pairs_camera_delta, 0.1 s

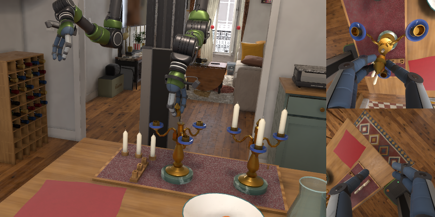R -423 -216 1343, -18 98 -3, -64 -9 77, 51, tips 0 -35 145, 12 33 146, -12 33 146. L 49 8 1188, 3 90 44, -47 40 -79, 17, tips 0 18 145, 12 -17 146, -12 -15 146. Base. Camera 632, 6 -95 -30

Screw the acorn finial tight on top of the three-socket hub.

R: position x=+0 y=+0 z=+0 grip=-1 thumb thumb_x=+0 thumb_y=+0 thumb_z=+0 index index_x=+0 index_y=-1 index_z=+0 middle middle_x=+0 middle_y=-1 middle_z=+0 | L: position x=+0 y=+3 z=+1 rotation rx=+0.2 ry=-0.2 rz=-0.3 grip=-15 thumb thumb_x=+0 thumb_y=-13 thumb_z=-5 index index_x=+0 index_y=+13 index_z=-5 middle middle_x=+0 middle_y=+10 middle_z=-4 | base forward=+0 left=+0 turn_left=+0.0
